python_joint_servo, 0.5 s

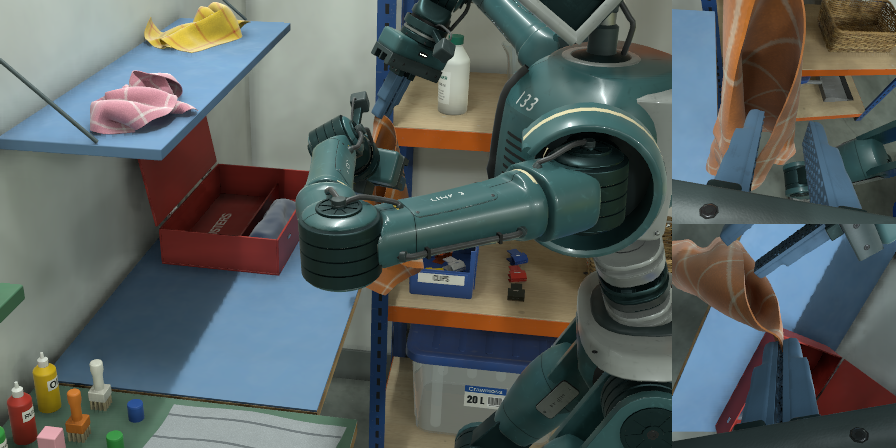R joints 124 49 -87 137 -79 83 -43, 338 -118 343, 42 17 -89, 64 65 42, 2. L joints 87 37 -89 119 -61 42 -40, 319 -59 250, -24 -79 -56, -95 30 -1, 30. Torso joints 383. Base. Camera 150 1269 799, 17 -89 -42, -98 -19 0
right.servo_j([2.159, 0.861, -1.513, 2.385, -1.372, 1.451, -0.756])
right.gripper.move(0.002)
left.servo_j([1.513, 0.647, -1.548, 2.082, -1.067, 0.730, -0.690])
left.gripper.move(0.030)
torso.move(0.383)
base.move(0.000, 0.000, 0.000)

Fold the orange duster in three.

right.servo_j([2.158, 0.862, -1.512, 2.385, -1.372, 1.450, -0.758])
right.gripper.move(0.000)
left.servo_j([1.412, 0.525, -1.496, 1.909, -0.954, 0.920, -0.969])
left.gripper.move(0.027)
